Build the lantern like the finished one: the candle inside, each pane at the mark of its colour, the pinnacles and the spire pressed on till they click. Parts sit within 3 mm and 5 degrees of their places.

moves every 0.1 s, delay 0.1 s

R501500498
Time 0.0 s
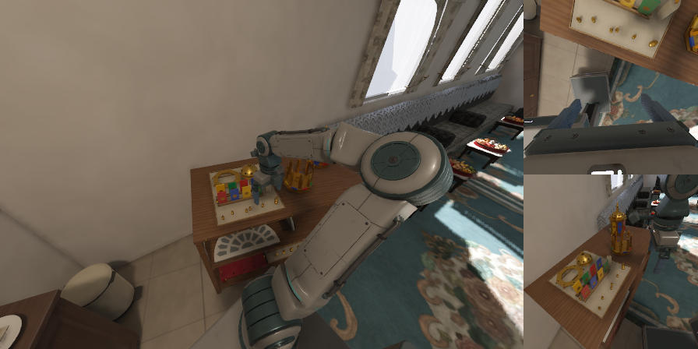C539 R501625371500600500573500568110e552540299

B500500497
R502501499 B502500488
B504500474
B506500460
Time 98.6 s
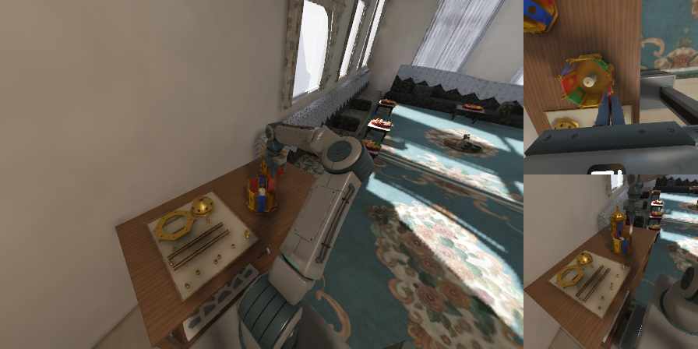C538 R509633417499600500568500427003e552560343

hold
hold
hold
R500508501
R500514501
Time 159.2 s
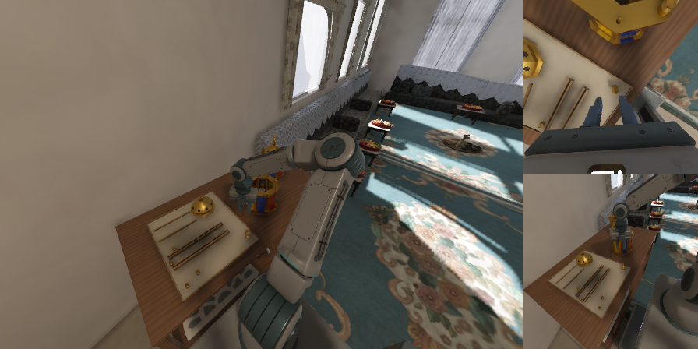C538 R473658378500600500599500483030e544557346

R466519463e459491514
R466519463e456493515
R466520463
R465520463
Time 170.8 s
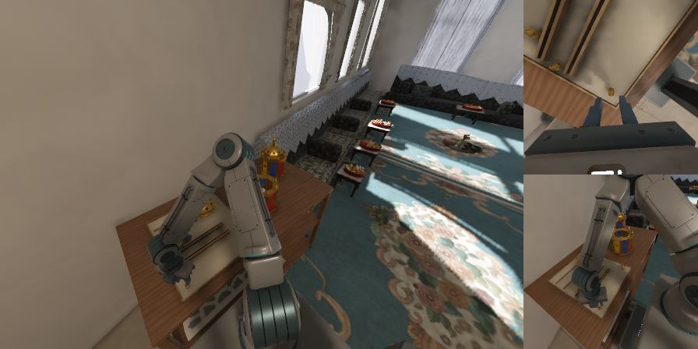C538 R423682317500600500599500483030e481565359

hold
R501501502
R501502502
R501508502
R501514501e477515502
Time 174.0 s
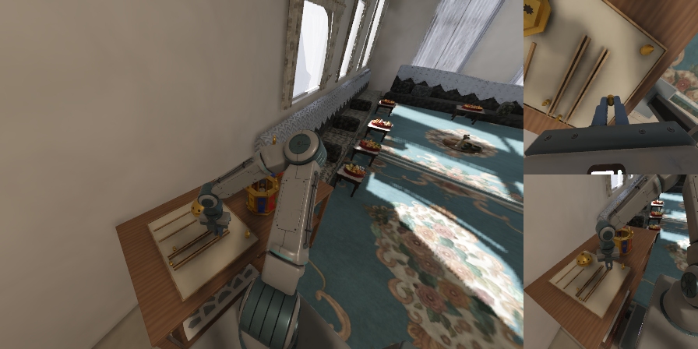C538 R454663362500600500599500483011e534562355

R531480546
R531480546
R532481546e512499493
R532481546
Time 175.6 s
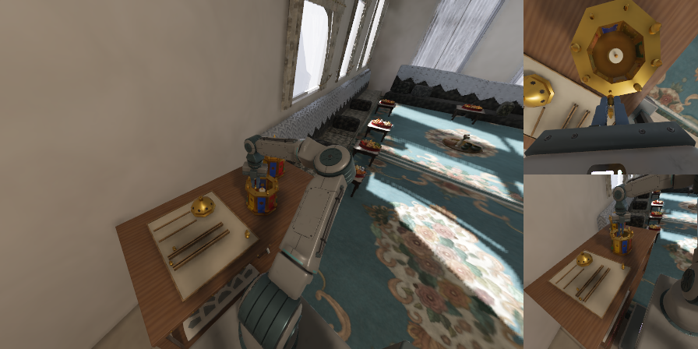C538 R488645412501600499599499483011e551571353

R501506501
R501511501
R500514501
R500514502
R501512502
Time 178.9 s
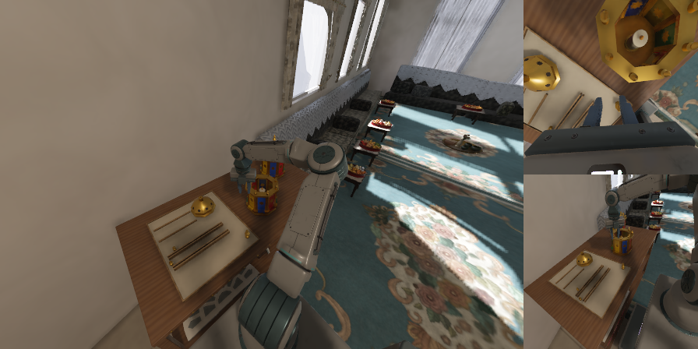C538 R471649401500600499600500499031e544570356

R456520474500485500500
R456520474500485500500
R457521475500485500500
R457520475499485501500
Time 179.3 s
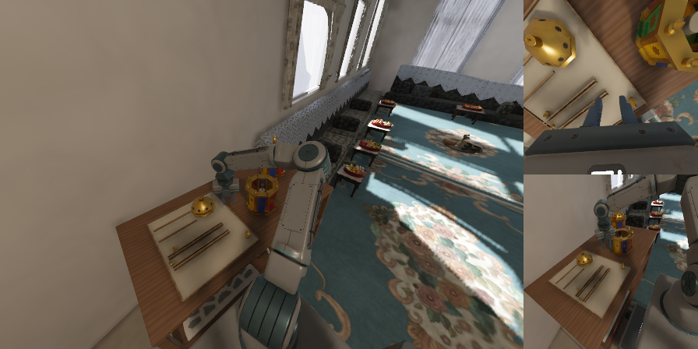C538 R452657390501600500598499520031e534573363

R457520475499485501500
R456520475500485501500e454509516
R457520475500485500500
R457520474500485500500
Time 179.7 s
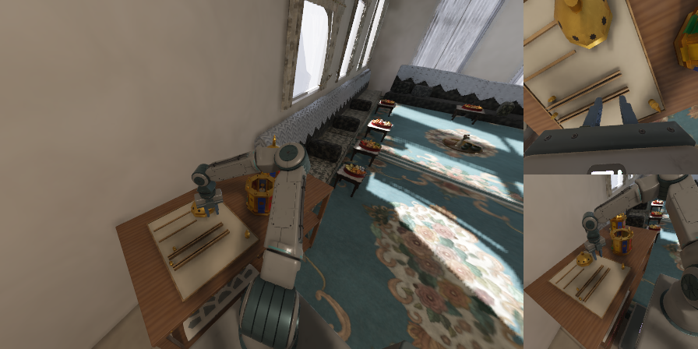C538 R434665379500600499591500540031e520578369

R457520474500485500500
R456520474500485501500
R457520475500486501500
R457520475500486501500
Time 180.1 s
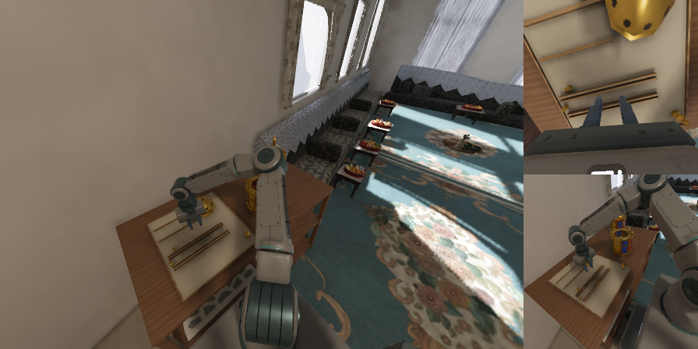C538 R417673368500600500581500559031e503583372

R458519475500488500500e441518500
R459519476500492500500
R465516479
R475512485
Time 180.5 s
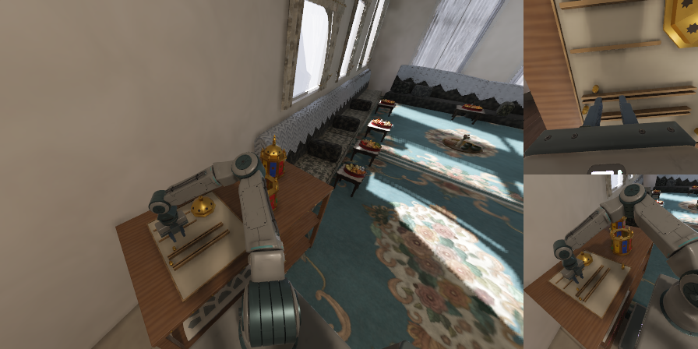C538 R400680358501600500573500568031e485590373

R486507492
R495504497
hold
R501501501
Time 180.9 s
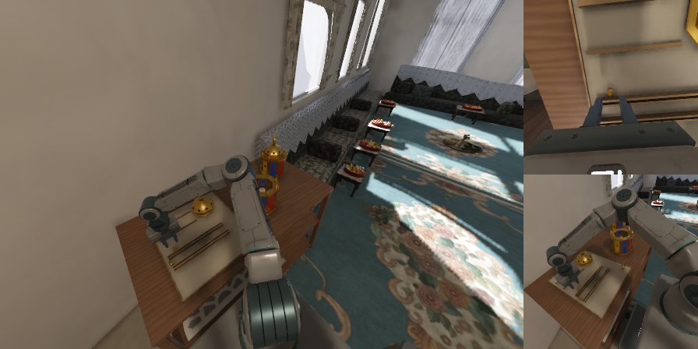C538 R396681355500600500573500568031e481591372

hold
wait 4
R501513500
R501524499
R500528499
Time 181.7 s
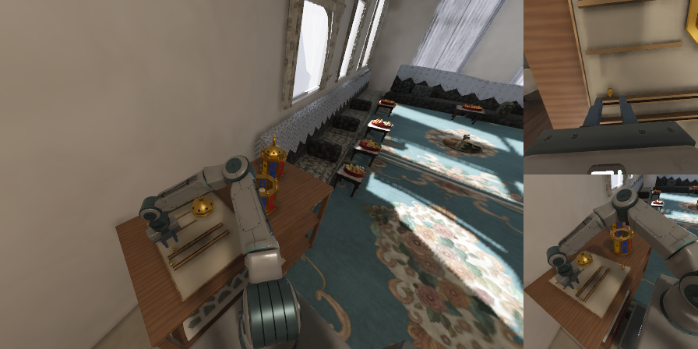C538 R396684356500600500573500568031e480594373

R500521501
R501512501
R501505501
hold
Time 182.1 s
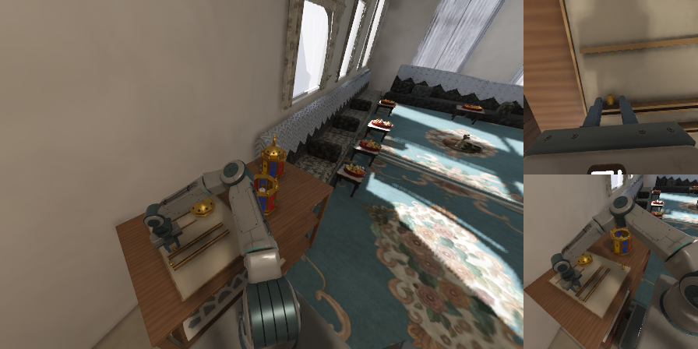C538 R396691355500600500573500568031e479597373

hold
R501501501500500500470
hold
hold
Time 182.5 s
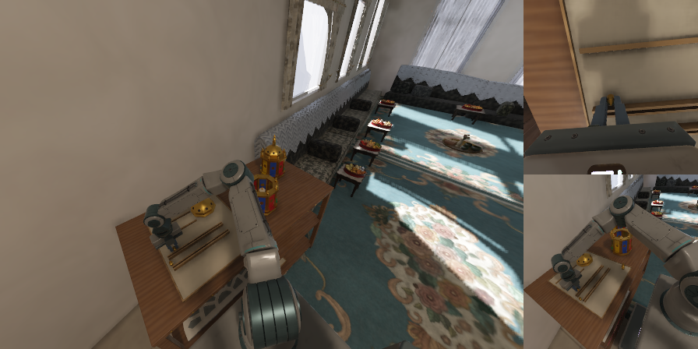C538 R396692355500600500573500568011e479597373

hold
R501498501
R501487501
R502473502
R507459505
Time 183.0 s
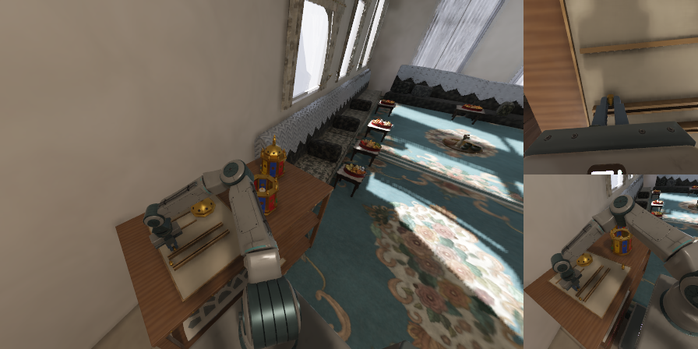C538 R396688355500600500573500568011e480593372

R512451510
R520451518
R528456524e521477496
R535463529e526482497
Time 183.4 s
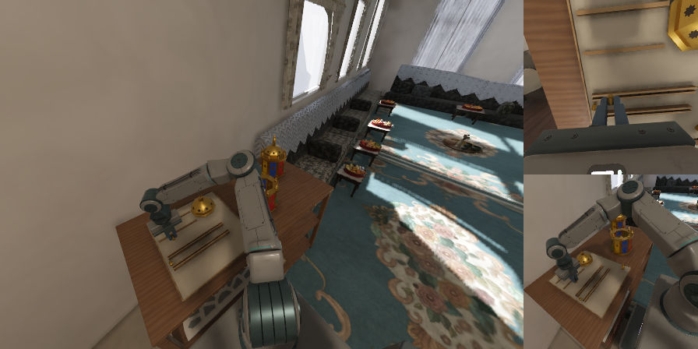C538 R402669360500600500573500568011e492582371

R539469533
R541475535
R542479536
R543483537
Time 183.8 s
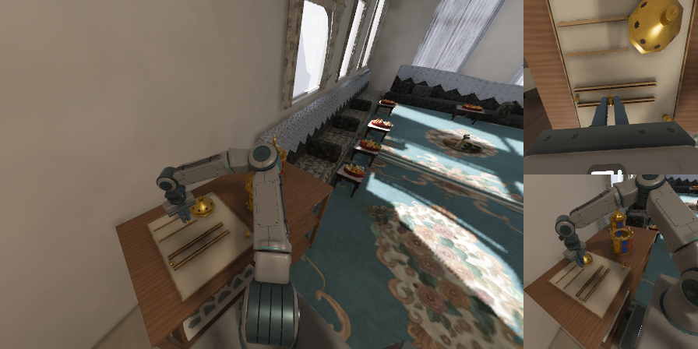C538 R417656373500600500573500568011e509577370

R544485538e525494495
R544488538
R545491538
R545492539
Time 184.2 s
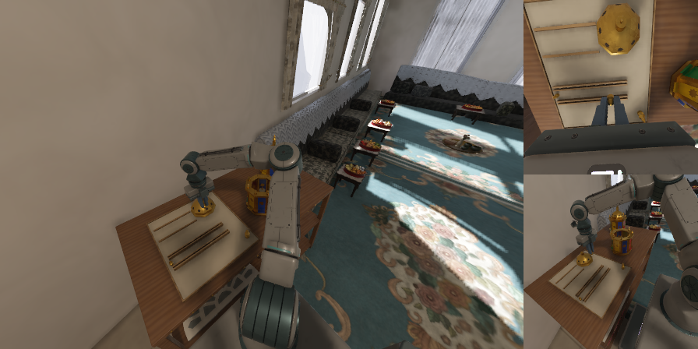C538 R435650389500600500573500568011e524577368

R545493539
R545494539e516500495
R545495539
R546495539499500500500
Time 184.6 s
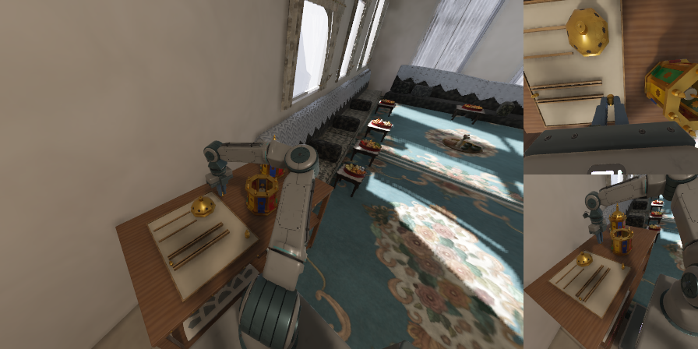C538 R453646404500600500573500568011e535579365

R546496539
R545496539
R545496539
R545496539
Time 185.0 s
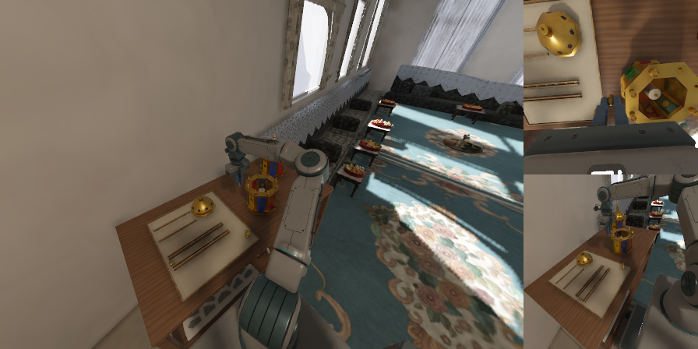C538 R470644418499600498573501568011e540581364

R545497540e502503501
R545498540e500504502
R545499540e497504503
R544500539
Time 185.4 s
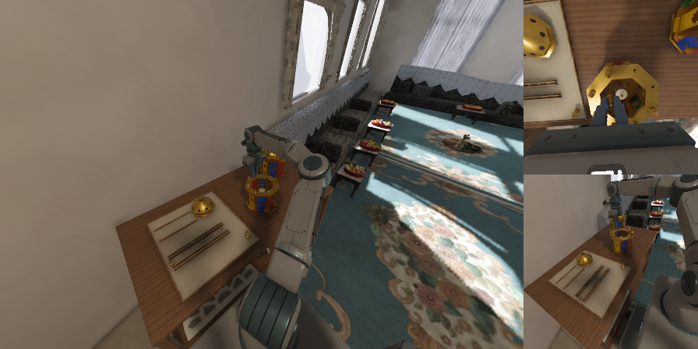C538 R490643436499600498573502568011e542587366

R540503536
R528507527
R517510517501500499500
R506507509
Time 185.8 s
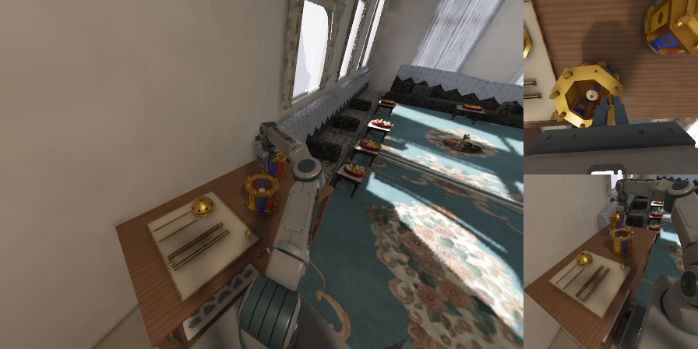C538 R504644447499600498573502568011e538592369

R502503505
hold
hold
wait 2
R500501504
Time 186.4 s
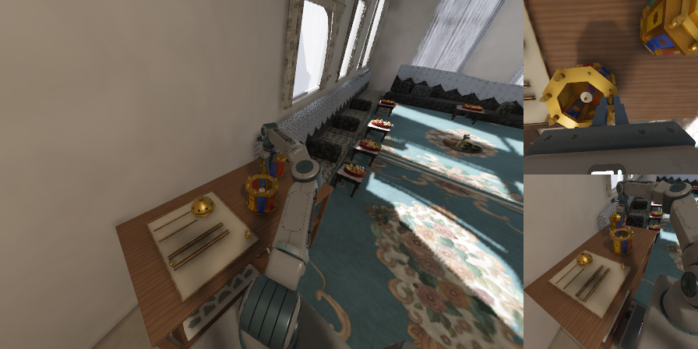C538 R505645448500600499573500568011e538593369

hold
hold
hold
R501506503
R501511503
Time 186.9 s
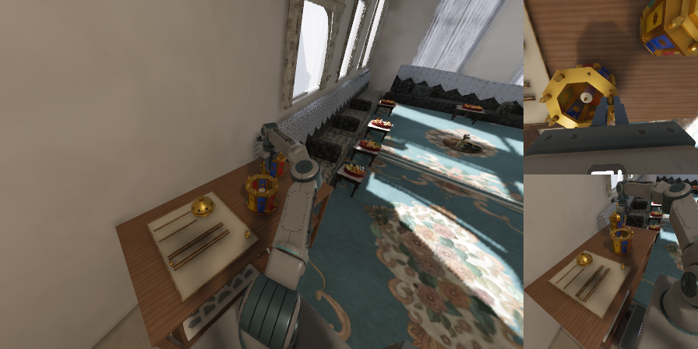C538 R505645449500600499573500568011e538593370

R501514503
R501514503
R501512502
R501511503
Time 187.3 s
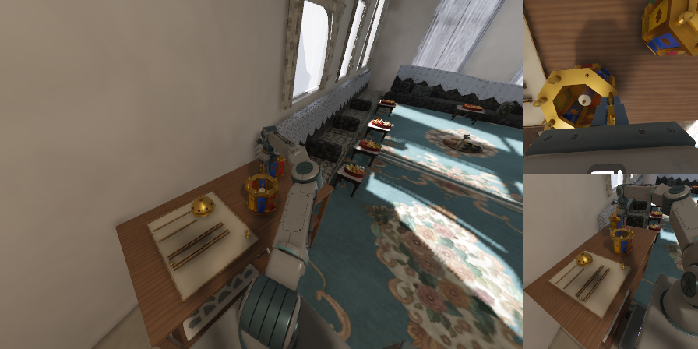C538 R505650449500600499573500568011e539595370

R500511503
R500513503
R500513502e503489497
R501515502e502487497
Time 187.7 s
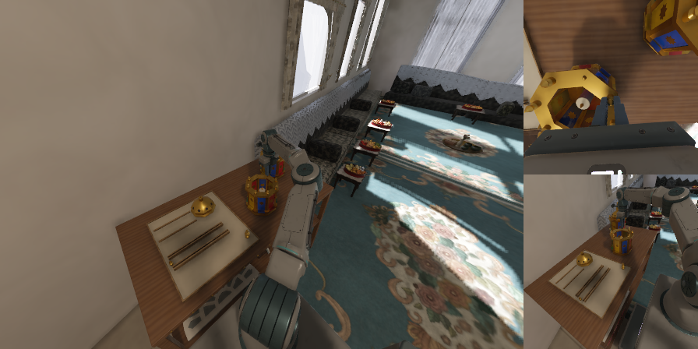C538 R505654449500600500573500568011e539596370

R501516503
hold
hold
R501507503
